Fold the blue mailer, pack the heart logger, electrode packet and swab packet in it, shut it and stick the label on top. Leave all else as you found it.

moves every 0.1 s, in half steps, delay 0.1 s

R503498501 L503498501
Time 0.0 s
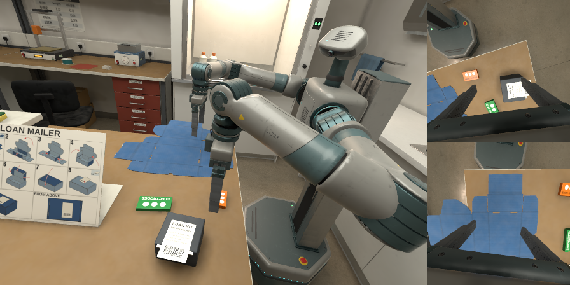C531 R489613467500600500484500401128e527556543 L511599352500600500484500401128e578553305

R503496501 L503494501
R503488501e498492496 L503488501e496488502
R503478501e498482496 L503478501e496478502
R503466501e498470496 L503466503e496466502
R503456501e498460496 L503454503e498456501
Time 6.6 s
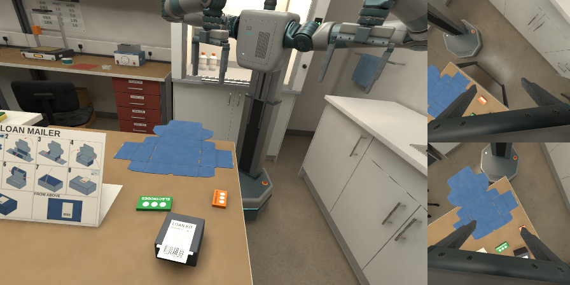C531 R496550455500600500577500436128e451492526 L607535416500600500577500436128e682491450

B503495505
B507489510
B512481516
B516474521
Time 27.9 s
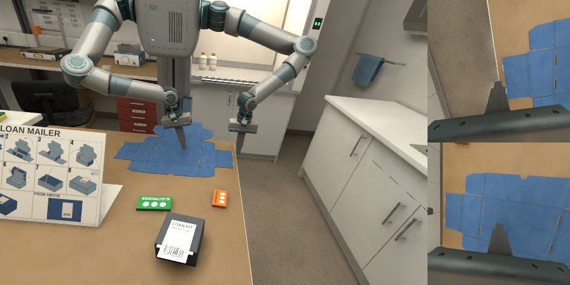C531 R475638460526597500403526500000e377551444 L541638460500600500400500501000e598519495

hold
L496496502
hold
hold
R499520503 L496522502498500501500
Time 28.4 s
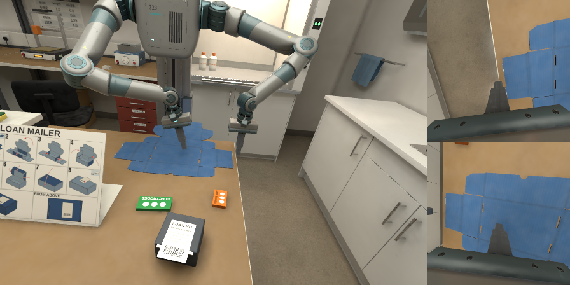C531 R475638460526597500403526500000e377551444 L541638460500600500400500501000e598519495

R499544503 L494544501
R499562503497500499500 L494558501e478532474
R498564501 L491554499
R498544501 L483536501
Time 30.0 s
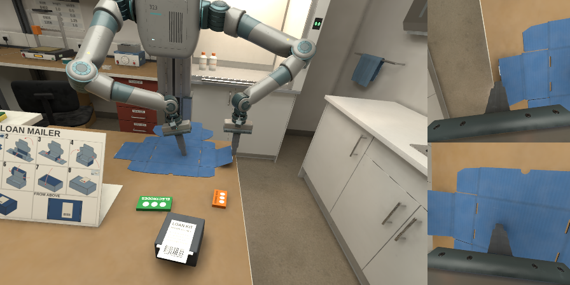C531 R475647460526597499403526500000e377556448 L535637460500600499400500500000e596521492

L442472503502502540500
L438482503500500552500
L434486502501500558500
R498512501500502500500 L439472500499500548500
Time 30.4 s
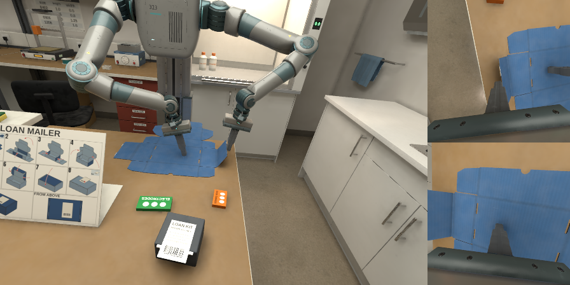C531 R475647460526597499403526500000e377556448 L527634460480598500402480501000e598518495

R498512501 L438458498498500536500
L435450500499500522500
L437448501e497490488
L478448505500500500500e505478502
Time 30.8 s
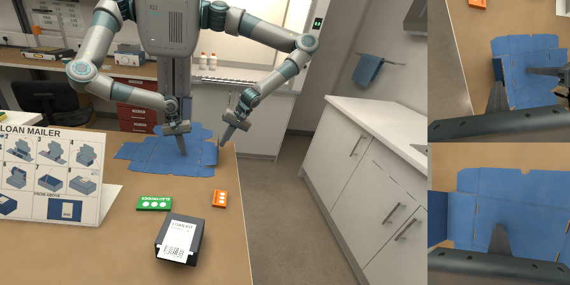C531 R475647460526597499403526500000e377556448 L517628460462592500408462501000e600516499

R498506501 L526446515499500487500e517464525
R498476505e498486490 L551446548500500474500
R493442514499500498500e490472481 L549450584501500461500
R480430539499500494500e469478487 L523470614500500454500
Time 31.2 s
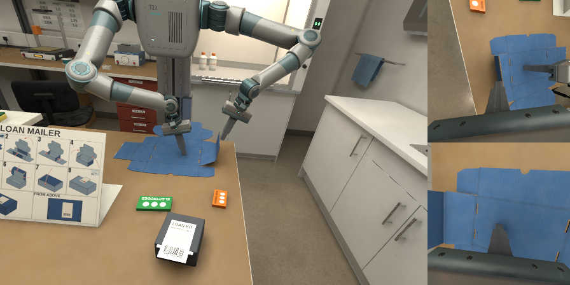C531 R475646460526597500403526501000e377556448 L520619464469595500405469501000e602512502

R463442566501500491500e447496503 L501496624499498451500
R448470587500500489500e434520524 L486534606497498458500
R444490598501500487500e429536537 L482570575499498468500
R444502602500500485500e426544547 L485604541500500480500
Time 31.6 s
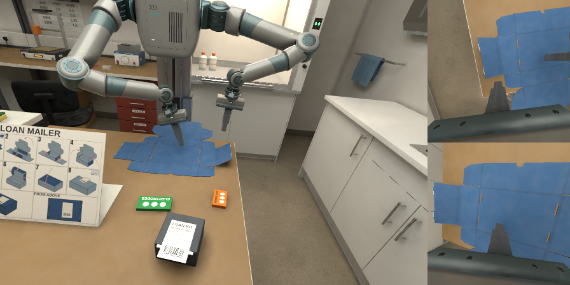C531 R469638470531595499405531500000e370555447 L521620482494600500400494501000e601515500

R448506598501500487500e430544550 L487618516
R463504572501500491500e451532538 L492592506
R479500542e474516522
Re490504507
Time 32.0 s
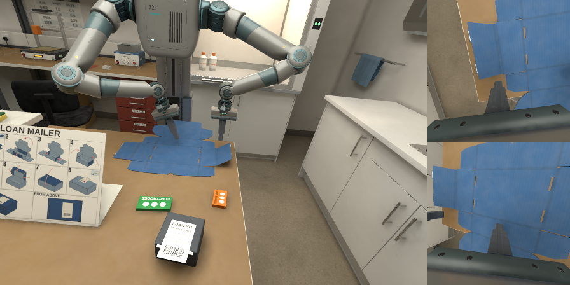C531 R461638485537593499407537501000e358562456 L519638485500600500400500501000e593529492

hold
R499500503 L498500501
hold
hold
R497522503 L493522505
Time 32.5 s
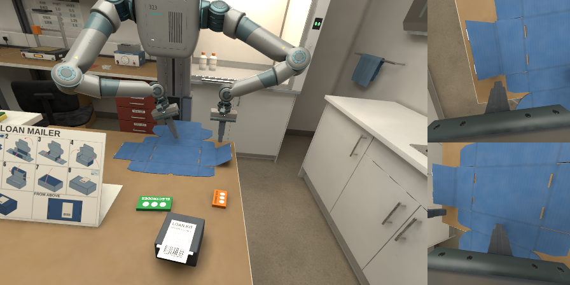C531 R461638486537593500407537501000e358562456 L519638485500600500400500501000e593530492

R494546502499498498500 L488544507498498501500
R493560503e494518518 L485558506
R494556502 L484554504
R496536502 L481538502
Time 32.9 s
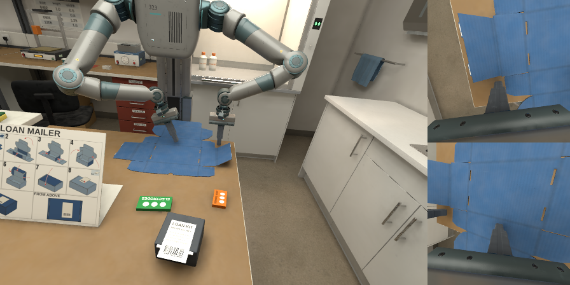C531 R460646486538593500407538500000e357565459 L517646486500600500400500500000e590535491

L477520501
L478506500
L486500502500500500500
L486496502
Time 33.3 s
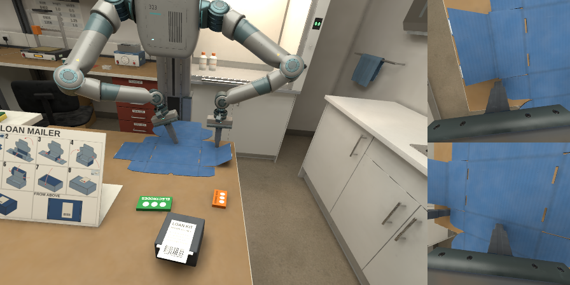C531 R460647486538592499408538500000e357565459 L515648486500600499400500500000e588538490

L486488502
L486478502
L484468503e503484492
L479460502
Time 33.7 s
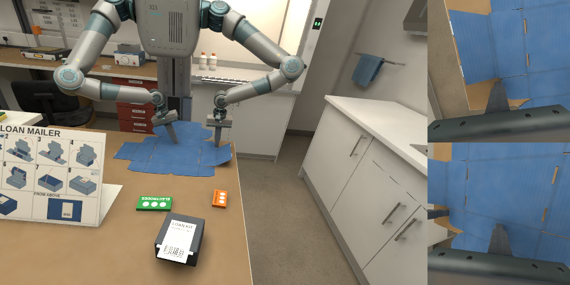C531 R460647486538592500408538500000e357565459 L515647486501600499400501500000e588538489

L475456502
L470452502
L466452502
L460456502
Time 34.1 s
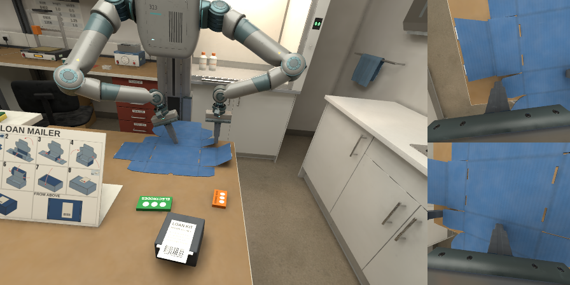C531 R460647486538592500408538500000e357565459 L513640486502600499400502500000e588536488

L453460503
L449468502
L444476502e469514463
L440492502
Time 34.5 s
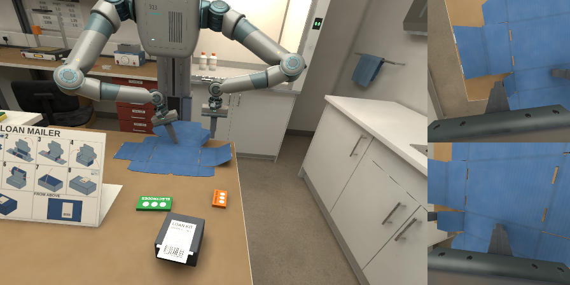C531 R460647486538592500408538500000e357565459 L507633486501600499400501500000e586536484

L440502502
L434516502
L425528502
L424538500e424556459
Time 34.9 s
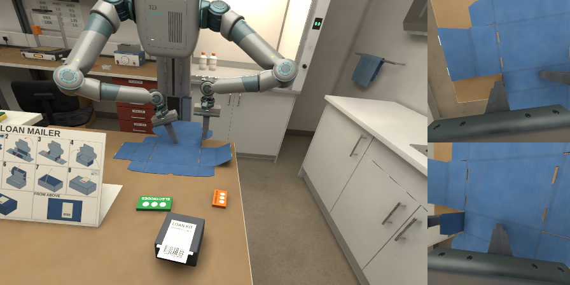C531 R460647486538592500408538500000e357565459 L497634486500600500400500500000e578541478

L428548500
L451560501
L472566501
L490550502
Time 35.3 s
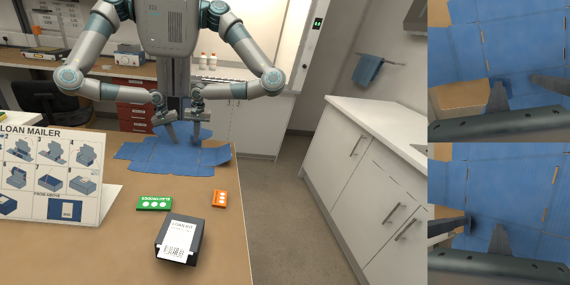C531 R460647486539592500408539500000e357565459 L486644486500600500400500500000e566552473

R498506501 L496520502
R492466501 L496464502e501484487
R477424501501500506500 L493418503501500502500e505466476
R426418501501500517500e470446465 L478390500500500511500e517454478
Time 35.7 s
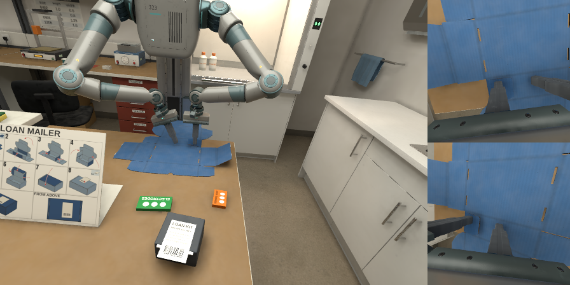C531 R460645486538593500407538500000e357565459 L485644486500600499400500500000e565553473

R373444502499500529500e446438471 L460400502500500522500e527458493
R335482505500500537500e426442486 L426464505500500546500e541486530
R323500504499500539500e421446494 L398530505500500565500e546514563
R316508502500500541500e418450502 L410556504500500561500
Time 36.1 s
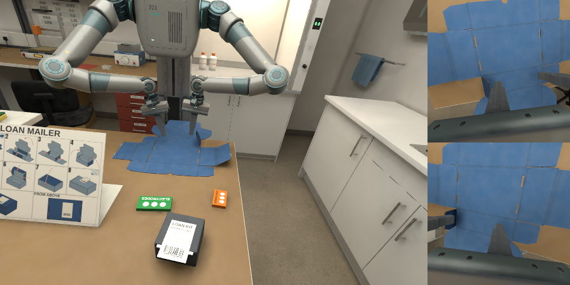C531 R437637486521598499402521500000e346555454 L475633486479598500402479500000e571548475

R312512502501500543500e416450507 L444540500
R347510502502500534500e434460509
R403506502500500522500 L491504499499500507500
hold
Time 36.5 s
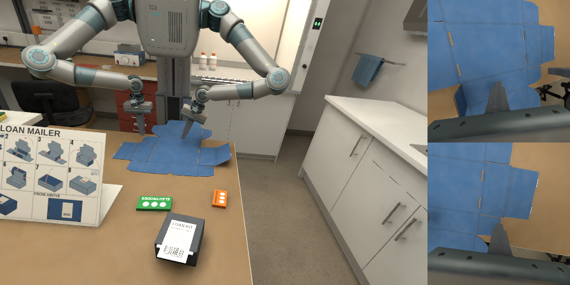C531 R413638486503600500400503500000e336549455 L468638486463593500407463500000e573551480

hold
hold
hold
hold
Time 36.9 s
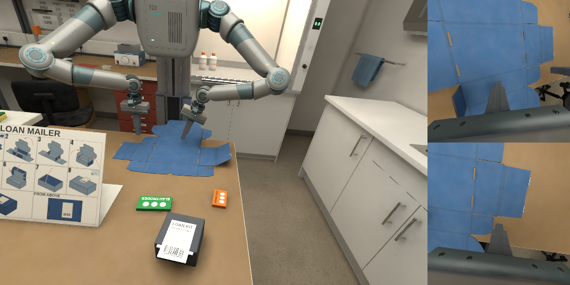C531 R410638486501600500400501500000e334548456 L468638486462593499407462500000e574551480

hold
L499500503
R501500502
L501500502
hold
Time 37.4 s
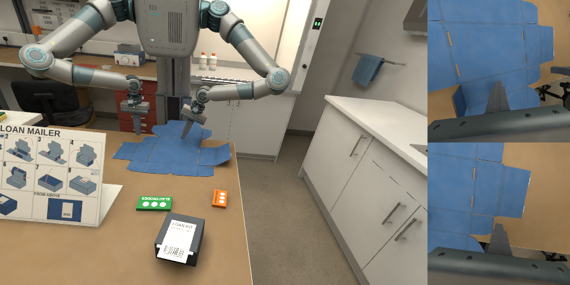C531 R410638486500600500400500500000e334548456 L468638486462593499407462500000e574551480

hold
R498524501 L496524502
R498546501500498500500 L493546503
R500560500e509522511 L493560503
R504556500 L494554502
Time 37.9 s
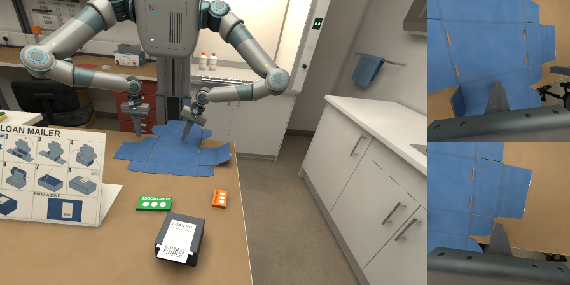C531 R410642485500600500400500500000e334549457 L468642486463593499407463500000e573552481

R513538501500500500500 L499538503
R520518502
R519506503
R516504502
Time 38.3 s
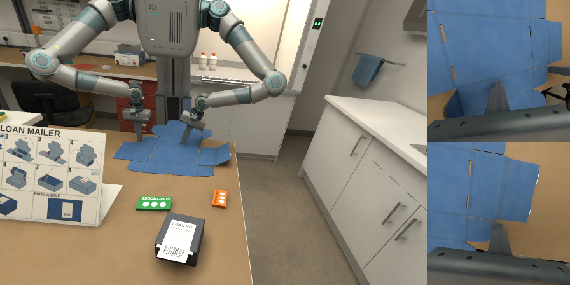C531 R411648485500600500400500499000e337552457 L467647486462593499407462500000e572555482

R513498501
R513492501
R512482502
R513470501
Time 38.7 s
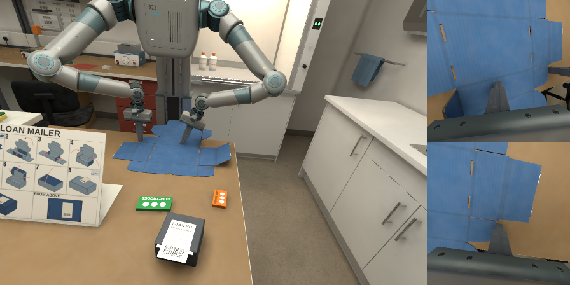C531 R412648485499600500400499499000e338553457 L467647486462593499407462500000e572555482

R518460501e507484486
R522454501e512482482
R529452501
R535452500
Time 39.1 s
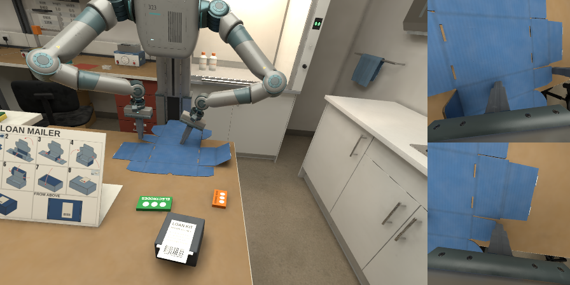C531 R413643485498600500400498500000e339551455 L467647486462593499407462500000e572555482

R542456502
R546460502
R551468502
R555476502e546502480
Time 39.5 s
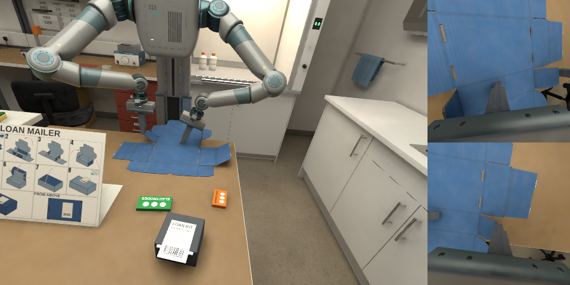C531 R418635485498600500400498499000e345549451 L467647486462593499407462500000e572555482

R562492502e554510484
R562506502e560516487
R568516501e567522493
R572528502e573528497
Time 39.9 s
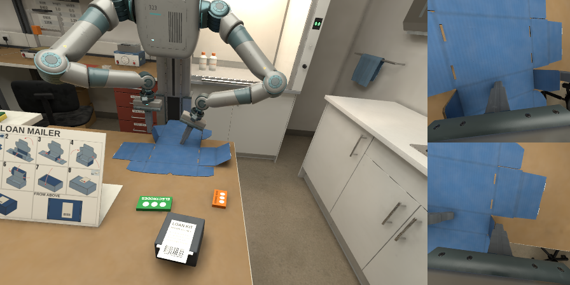C531 R428634486500600500400500499000e355552449 L467647486462592499408462500000e572555482

R574538501e573532504
R568548501e565534509
R548560501e546534515
R527564502
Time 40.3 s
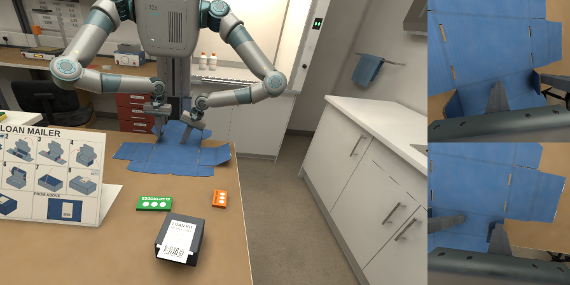C531 R440640486500600500400500499000e366557450 L467647486462592499408462500000e572555483

R510550502
R501520502 L501506502
R501470502 L504466498501500497500e504480485
R503426501 L510424487500500496500e512458471
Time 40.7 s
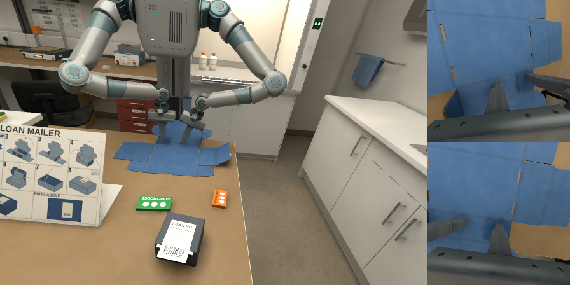C531 R442646486500600500400500499000e367560452 L467647486462592499408462500000e572555483

R506386498 L536410446501500487500e517428454
R508378488499500498500 L564426405500500478500e516406441
R518418451500500489500 L586456370501500471500e509400435
R532468406500500478500 L596474353501500467500e503402436
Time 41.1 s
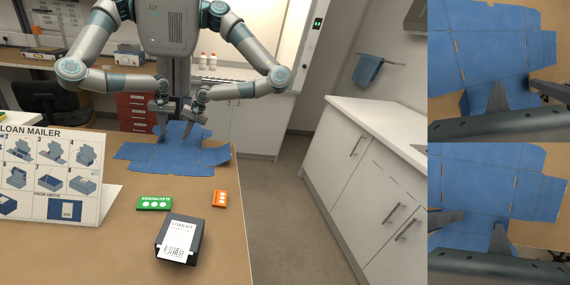C531 R443632485501600500400501499000e368554447 L472636478467595499405467500000e574546477

R542510369501500471500 L602480346500498465500e495412441
R546530352501500467500 L603484345500500465500e491422447
R546538348498500466500 L610488351499500468500e490430456
R548538347498500466500 L618498365500500470500
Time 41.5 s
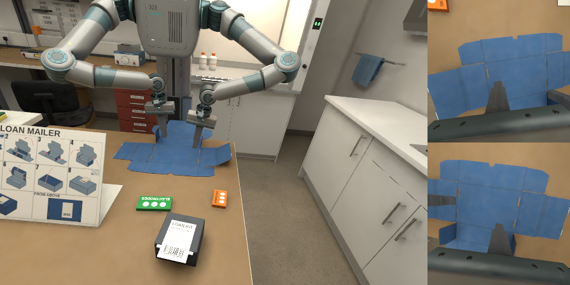C531 R449630467514599501401514500000e360547445 L489633454486599500401486499000e574531467

R550538346498500466500e476494504 L636520405500500478500
R546536352498500466500e490500502 L644540450
R532526393498500475500 L613540484499500494500
R516512441 L565524499
